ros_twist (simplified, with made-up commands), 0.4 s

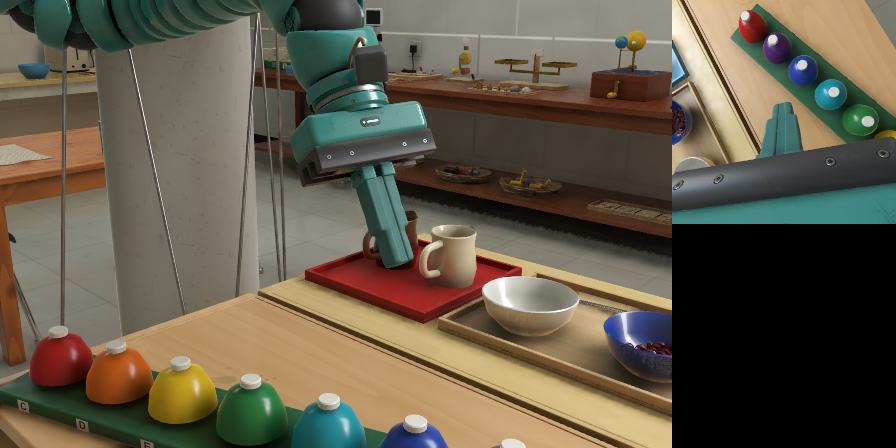R 648 342 171, 43 28 -86, 46 -88 -5, 0. Camera 1224 293 368, -96 0 -29, 0 100 0

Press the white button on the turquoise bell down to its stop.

twist: {linear: {x: 0.090, y: -0.056, z: 0.010}, angular: {x: 0.07, y: -0.28, z: 0.10}}
gripper: {position: 0.000}
